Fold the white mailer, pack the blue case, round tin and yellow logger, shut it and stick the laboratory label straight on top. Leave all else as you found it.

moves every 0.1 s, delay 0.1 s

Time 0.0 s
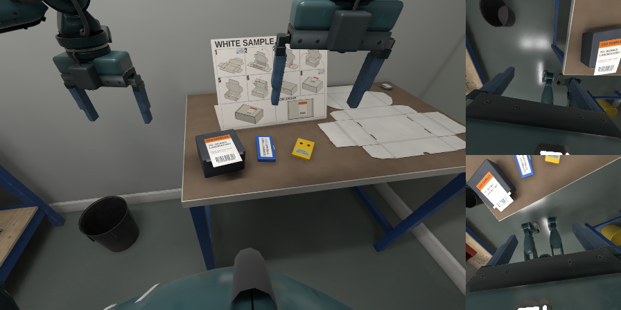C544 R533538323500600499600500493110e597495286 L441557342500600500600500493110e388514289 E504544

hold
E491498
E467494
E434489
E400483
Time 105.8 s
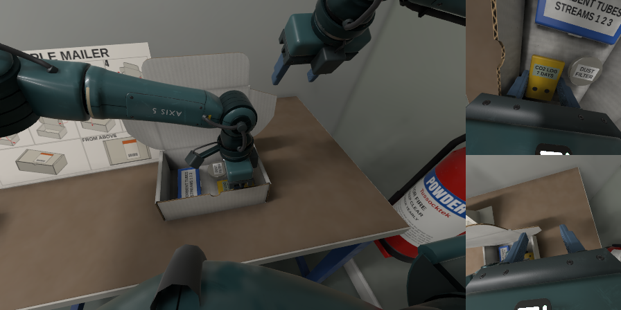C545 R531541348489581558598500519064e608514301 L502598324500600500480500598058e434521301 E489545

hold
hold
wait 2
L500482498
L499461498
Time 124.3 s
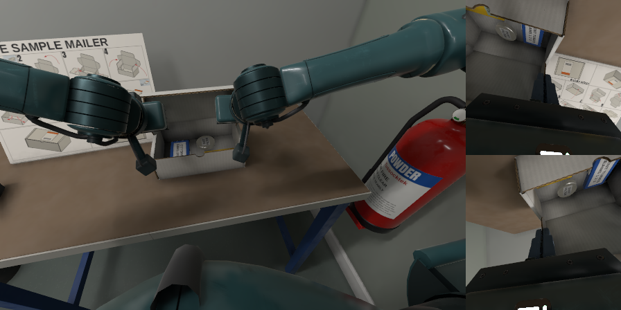C545 R504568353487561578401498485002e583513317 L452567344484561578402501480003e403494276 E489545

R503516493517498501500 L500518492517503504500
R501510496511499501500 L500512495510502502500
R500504499 L500506497
hold
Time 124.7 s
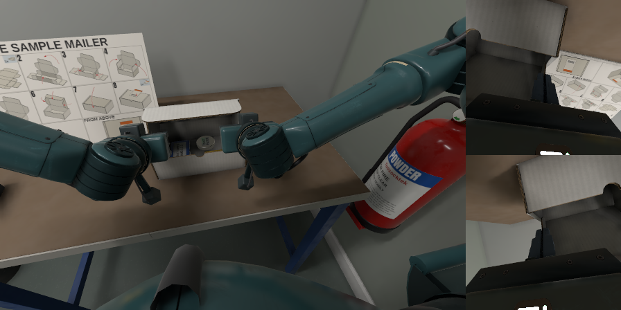C545 R505573351484547587402499483002e581518320 L452571342485546587401500483003e403500280 E489545

hold
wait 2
R500499501500500499512
hold
R500500500500500500500
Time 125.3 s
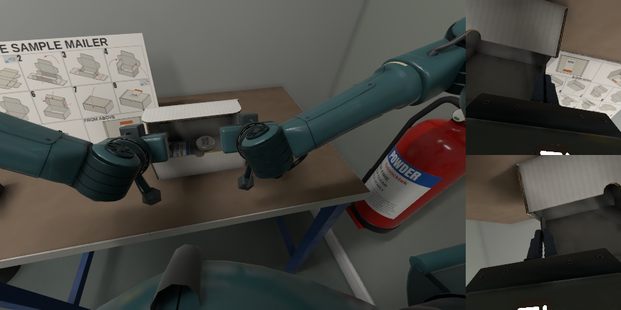C545 R505573351485547587402500482014e581518320 L452571342485546587402500483003e404500281 E489545

hold
R502500492496500499500
R504500478489500498500e504490496
R509499475483500497504
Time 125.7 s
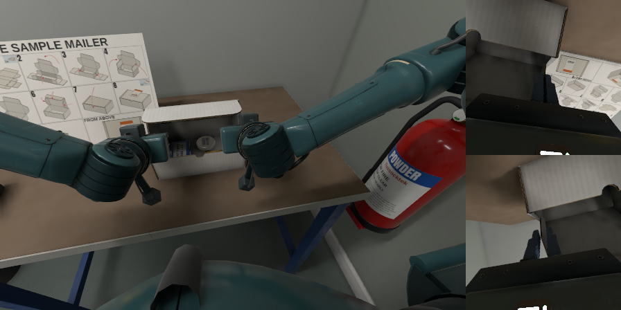C545 R506573347485553584402500482014e582517319 L452572342485546587402500483003e404500281 E489545

R515497486481500496500
R521495498480500496505
R524493503480500496500
R524491506481500497505
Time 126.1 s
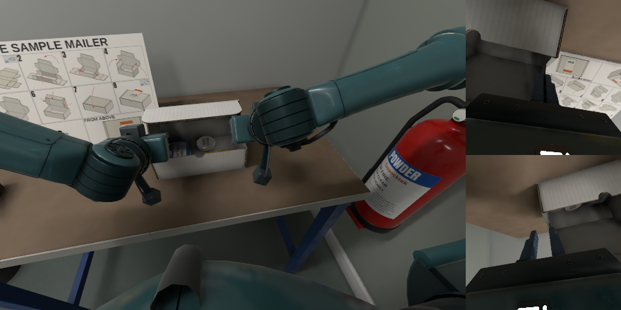C545 R514571344489574566402501483023e593513313 L452572342485546587401500483003e403500281 E489545

R524491509481500497500
R519492513484497500514 L499501500
R510493517490492506500e522506486 Le502497499
R503494519495488511520
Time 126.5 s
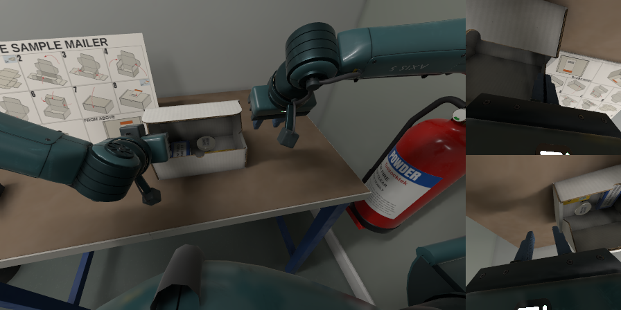C545 R521567349484587548403495478042e603514306 L452572342485546587401500483003e404499280 E489545

R500494520496487513500
R499494520496487514521
R500493520497487514500
R499493519497487514521
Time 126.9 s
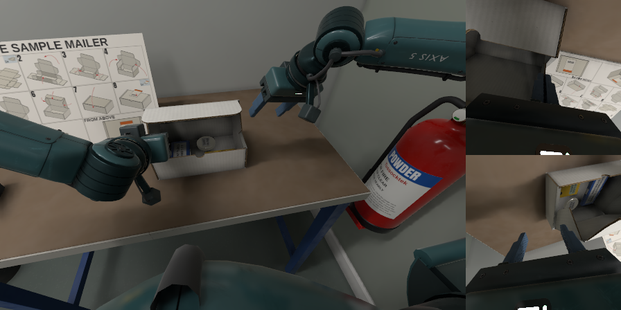C545 R521565358460583538411474462072e610520302 L452572342485547587401500483003e404499280 E489545

R497494519497487514500
R494495519497487513521
R490497519497487513500
R486499517497487514500
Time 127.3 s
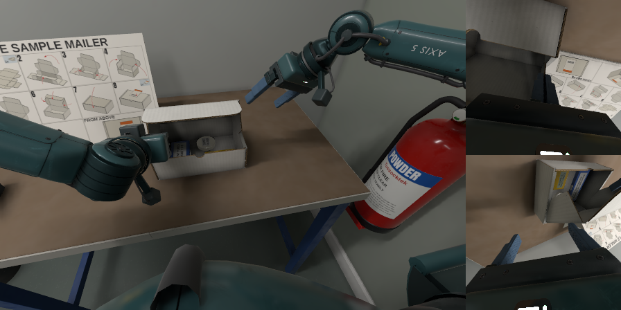C545 R519562366438575525426456448102e610526304 L452572342485547587401500483003e404499280 E489545

R483501514497487514500
R481502512497487514500
R479503510497487514500
R479504508497487514500
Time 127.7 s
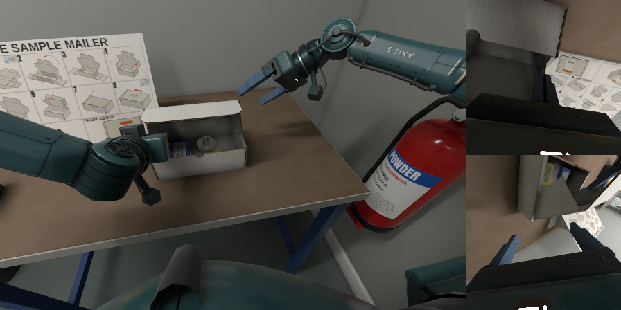C545 R511563371421561508447440439102e603533310 L452572342485547587401500483003e404499280 E489545

R478505507497488514500
R479506505497488514500
R479507503497487514500
R477512500498489512500
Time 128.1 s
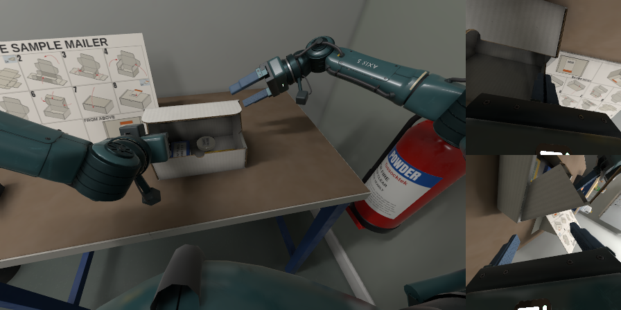C545 R503565373412546493469430436102e596540315 L452572342485547587401500483003e404499280 E489545

R473521497499493508500
R477525496499497504500
R488521496
R498513498500500500500 L500501500500500500511
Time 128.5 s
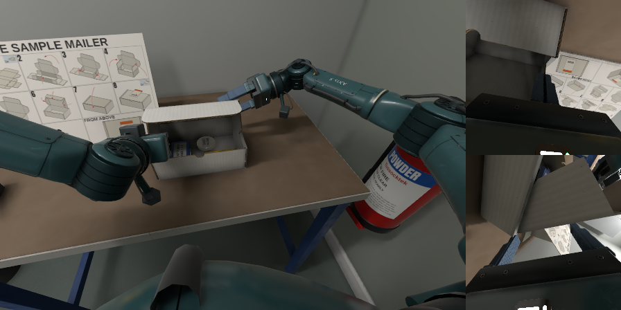C545 R494574372408536484482426435102e586550319 L452572342485547587401500483003e404499280 E489545

hold
hold
hold
R500501499 L501500492496500499500e493501496
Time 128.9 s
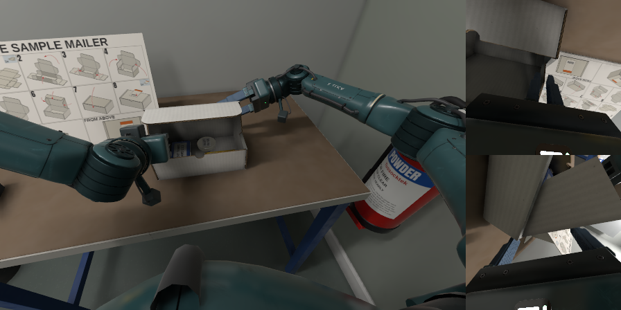C545 R494575372408536484482426435102e586551319 L452572342485547587401500483014e404499281 E489545

L503499478489500498500e486501490
L497492471484499497500e479493477
L485480474484499497500e472483460
L483468482485500498497
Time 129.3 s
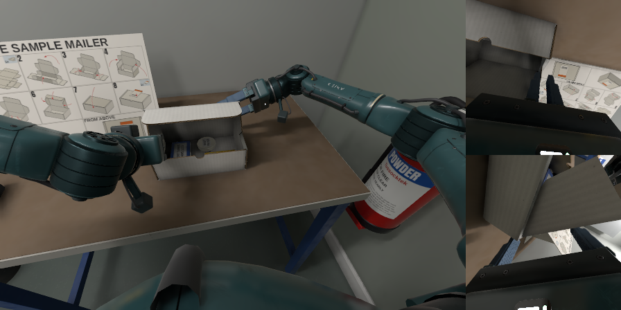C545 R494575372408536484482426435102e586551318 L450568332486563577402500482014e396496271 E489545

L494460489485500498500
L509458496485500498497
L521461500485500498500
L531470502485500498497e526481508
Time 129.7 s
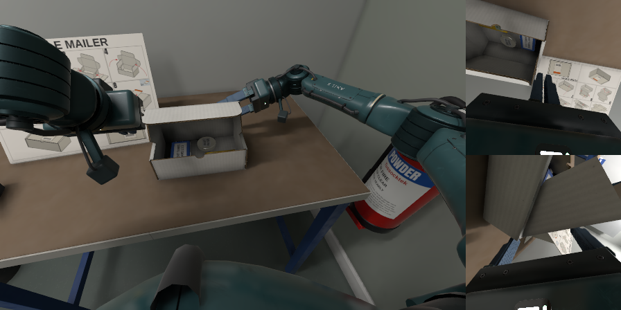C545 R494575372408536484482426435102e586551319 L451554330488576564402500482005e394489261 E489545

L541483504485500497500e534485520
L547494506485500497500
L548502507486500497500
L548504508487500498500
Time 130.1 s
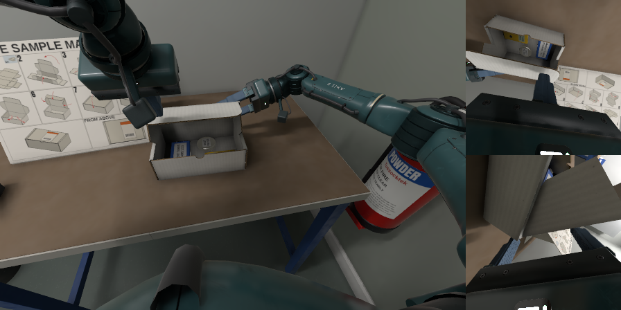C545 R494576372408536484482426435102e586551319 L471547332492589544402500483000e411484272 E489545

L548504508489500498500
L544509508493500498500
L536519507497500499500
L523520505
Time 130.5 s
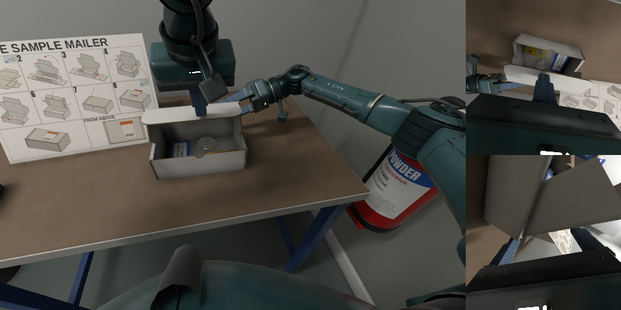C545 R494576372408537484482426435102e586551319 L489551335494594533402500483000e427487282 E489545

L510512503
hold
hold
L500500500
L500502500
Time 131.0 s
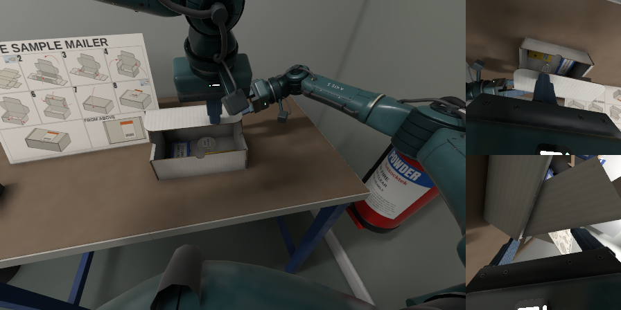C545 R494576372408537484482426435102e586551319 L491554336494594534402500483000e429488284 E489545

R500500500501500500500 L500508500
R500501500502499500500 L500516500
L499519503
R500500500 L499519506
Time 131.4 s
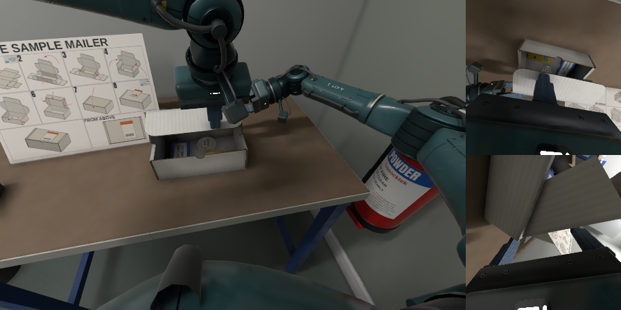C545 R494576372409537484483427434102e586551319 L491559336494594534402500483000e429489286 E489545

R501500499501500500500 L498518508e504506505
R501500499502500500500 L498517509
R501501499503499501500 L498516511
R500501499505498501500e501498500 L498517512
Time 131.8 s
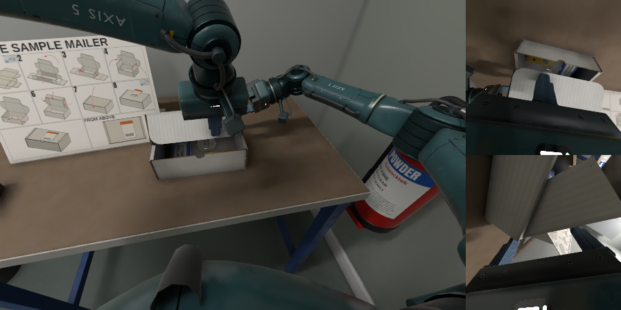C545 R494576371409537484483429432102e587551318 L491566340494594534402500483000e430492288 E489545

R502503497509496502500 L499520507
R503504496512495502500 L500520501
R503507494513494502500 L500518497
R503507495513494502500 L500515497
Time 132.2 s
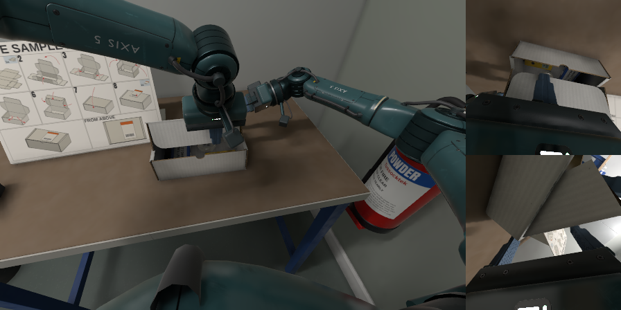C545 R495577370408536484490439421102e588552317 L490574340494594534402500483000e431495290 E489545

R502507495511495501500 L500512497
R502506496509496501500 L500508498
R501504497505498500500 L500504499
hold
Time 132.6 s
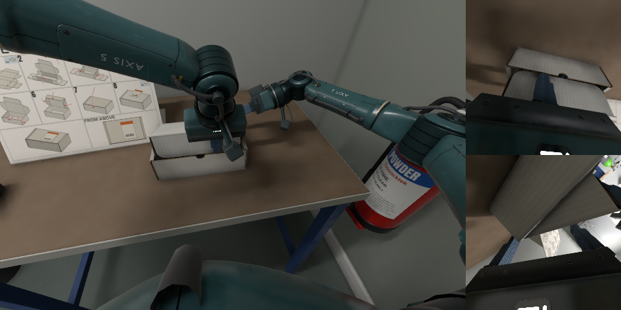C545 R496578369408536484495449414102e590553316 L491578339494594534402500483000e432496291 E489545

hold
R500503500 L500499500
L501495491
L501490482
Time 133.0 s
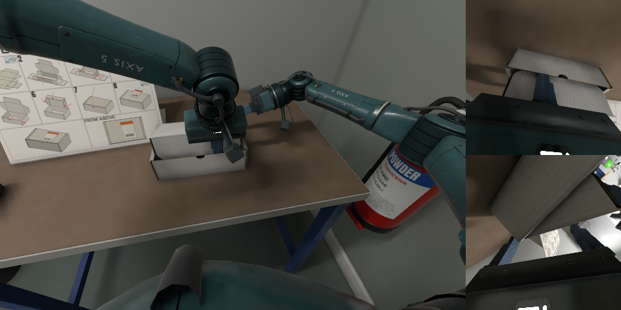C545 R496578369408536484495449414102e589553316 L491577337494594534402500483000e432496290 E489545

L489484481501503503500
R501503499501499499500 L474481484502507507540
R501504498505498500500 L458488488503509509540
R502507496510496501500 L449499491503510510540e469489480
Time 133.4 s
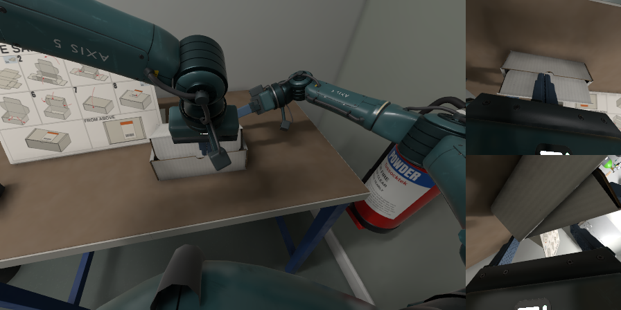C545 R496578369408536484496451413102e590554316 L482571330490592537401493490009e424490284 E489545

R503509496513495502500 L445505492503511511537
R504509496513494502500 L445505493504511512500
R504509497513494501500 L445504493504511512500
R503509497513495501500 L445504493503511512500
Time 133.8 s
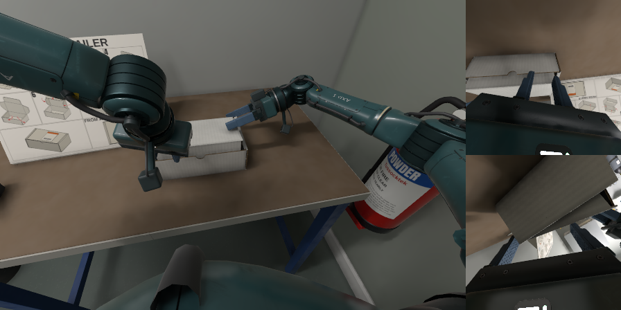C545 R497581367408536483504467406102e591556315 L459573327481588544403477505045e410487275 E489545

R502510498 L445503494503511511500e456513475
R501510499504499500500 L445503496504511511500e447528475
R500507500 L444502497504511511500e444540471
R500503500 L444501498504510512500e447544466
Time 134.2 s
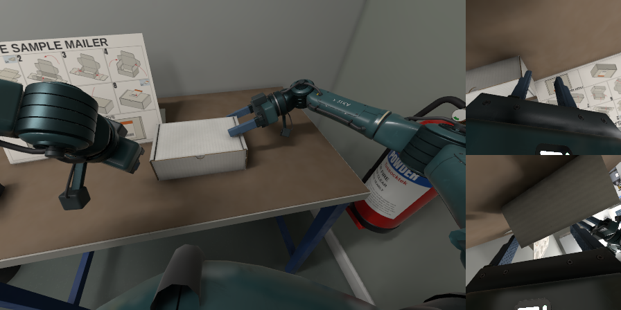C545 R498583367408536484507474404102e591557314 L435574325476582552410461519046e389497264 E489545

R500493501 L445500499504510512500e451548459
R500481503 L445500500504511511500e458549452
R500468503 L444500500504511511500e467548448
R502464502501499499460 L444500499504510512500e474546445
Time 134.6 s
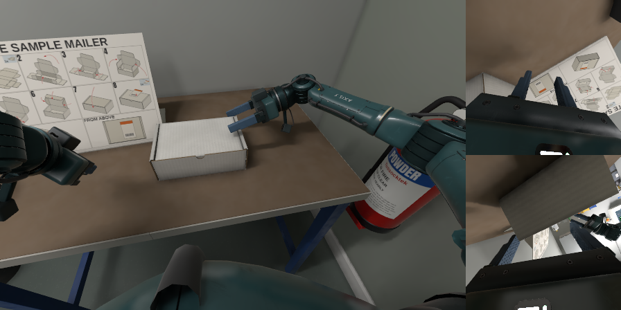C545 R498576367408537484507474404102e592554315 L412574324472575560421446530046e371517245 E489545

R502475502503498494460 L444500498504511512500
R502488501506497489460 L445500497503511512500
R501496500508496486460 L447499491504511512500
R502497500509495485460 L449499484504511512500
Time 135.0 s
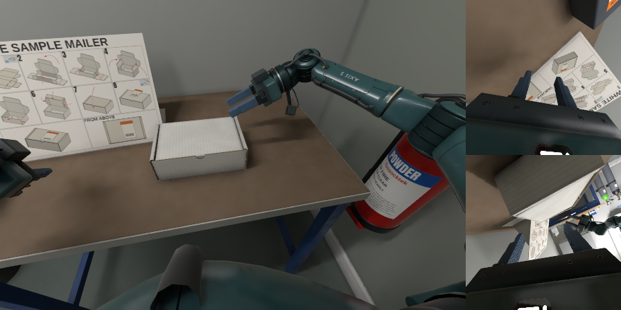C545 R499569368415550484508481402069e591546317 L390574322470567568437433538046e367533221 E489545

R501497500509495485460 L455500473504511512500
R502497500509495485460 L462500464504511512500
R502497500509495485460 L471500456503511512500
R502496500509495485460 L476500452503511511500
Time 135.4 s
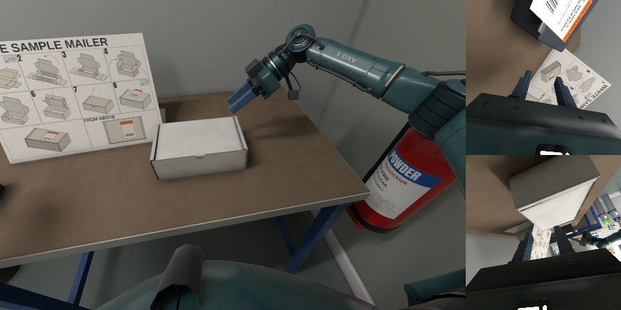C545 R499568368429569485512492401033e587538320 L374574308472558576455422543046e375549193 E489545

R502496500509495485466e491477503 L479501450503511511500
R502496501509496486500 L481501450503511511500
R502497501506497491500 L482501452503511511500e545490449
L483501455503510511500e540479459
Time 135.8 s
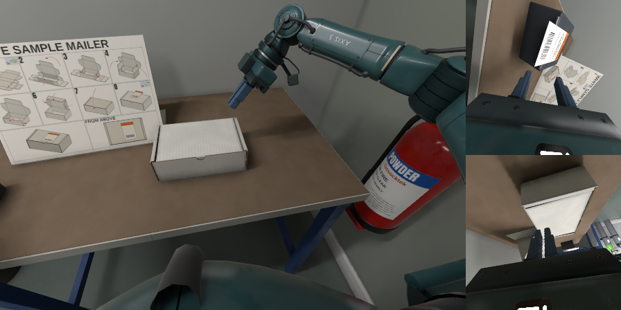C545 R500567368443581490517500401002e584532321 L367576290476551582472415545046e389553173 E489545

L488499470503506508500e525476476
L494498487e510485491
L499500499500501501500
R499501500
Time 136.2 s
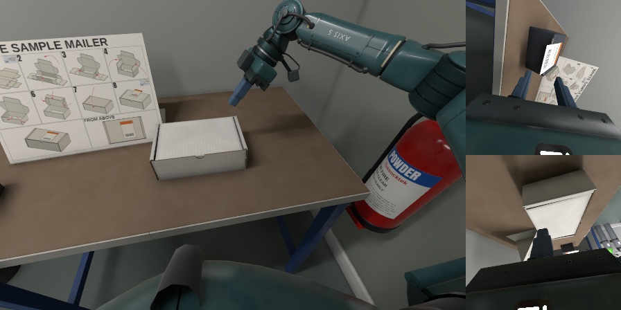C545 R500566368444582490518500402000e583531321 L362575279477546586484412544046e400544162 E489545

hold
hold
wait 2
R499501500
hold
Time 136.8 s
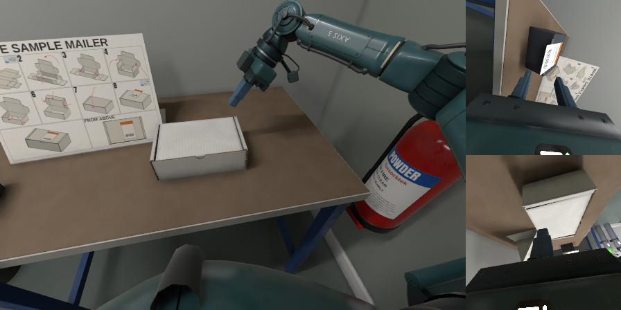C545 R500567368444582490518500402000e583531321 L362575280477547585484412544046e400545162 E489545

hold
hold
L490509507
L481517515500500500488
L482515520
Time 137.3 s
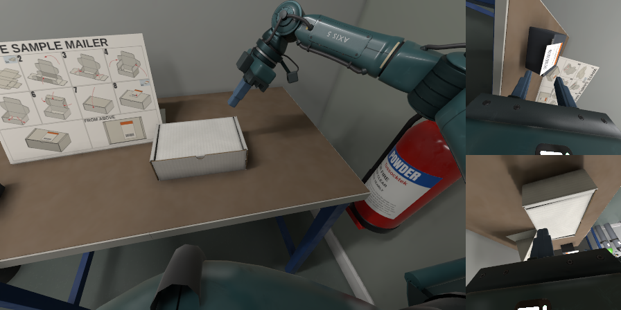C545 R500567368444582490518500402000e583531321 L360577281477547585484412544046e396545165 E489545

L489507520500499500479
R501499500 L494501515
L497500508
L498500502
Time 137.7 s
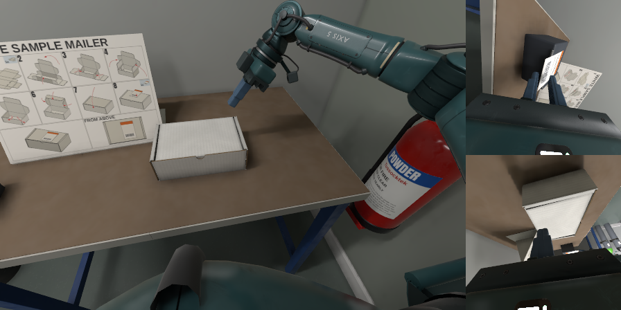C545 R500567368444582490518500402000e583531321 L355580288477547585483412544020e390546170 E489545

R500500500
hold
L500500500500500500480
hold
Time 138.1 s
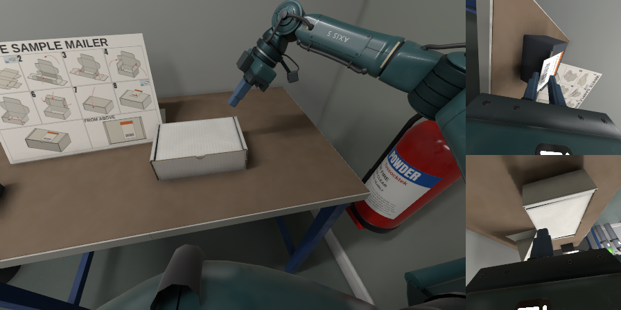C545 R500567368444582490518500402000e583531321 L355580289477547585483412544018e390546171 E489545

hold
hold
L500499500
L501500499
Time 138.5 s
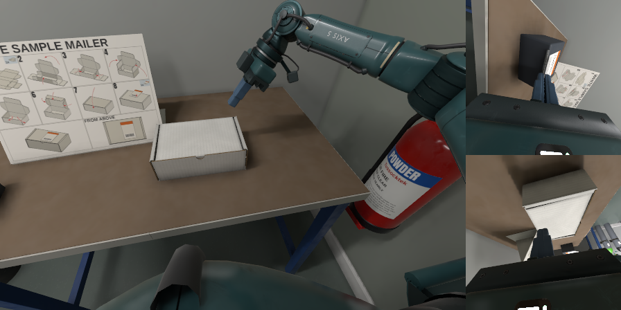C545 R500567368444582490518500402000e583531321 L355578289476545586484411542000e390546171 E489545

L501494499e500500500
L501482500e499498500
L501468500e499496500
L500459500e498495501
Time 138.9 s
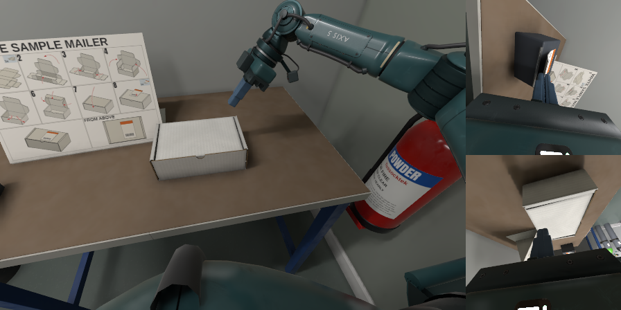C545 R500566368444582490518500402000e583531321 L355571289477547585483412544000e390545171 E489545

L500456499e498497502
L501470498
L501488499
L500499500
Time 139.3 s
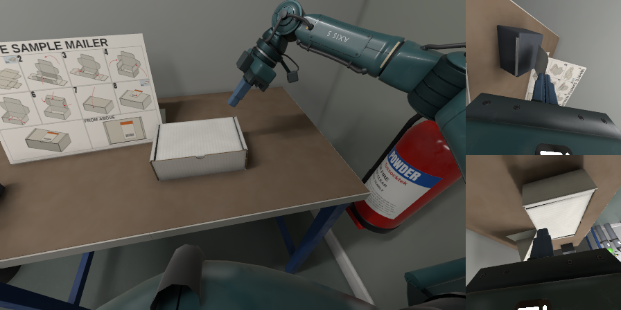C545 R500567368444582490518500402000e583531321 L355559289477547585483412544000e389545171 E489545

hold
L502500503
L515498516500501500500
L530497530500502500500
